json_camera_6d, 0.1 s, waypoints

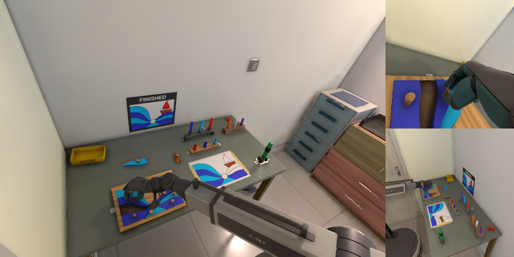R -283 312 856, -49 72 50, -85 -52 -7, 15, tips 15 31 122, 23 60 122, 6 61 122, -8 29 69, -18 30 61. Base. Camera 851, 14 -77 -62
{"arm": {"position": [-0.283, 0.312, 0.856], "rotation": [-0.209, 0.461, -0.862, -0.848, -0.525, -0.074], "gripper": 0.015, "thumb": [0.015, 0.031, 0.122], "index": [0.023, 0.060, 0.122], "middle": [0.006, 0.061, 0.122], "ring": [-0.008, 0.029, 0.069], "little": [-0.018, 0.030, 0.061]}, "base": [0.000, 0.000, 0.000]}

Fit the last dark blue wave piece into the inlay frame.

{"arm": {"position": [-0.282, 0.309, 0.854], "rotation": [-0.213, 0.460, -0.862, -0.847, -0.527, -0.072], "gripper": 0.027, "thumb": [0.015, 0.023, 0.121], "index": [0.023, 0.069, 0.122], "middle": [0.006, 0.069, 0.122], "ring": [-0.008, 0.030, 0.072], "little": [-0.018, 0.031, 0.065]}, "base": [-0.001, 0.000, 0.000]}
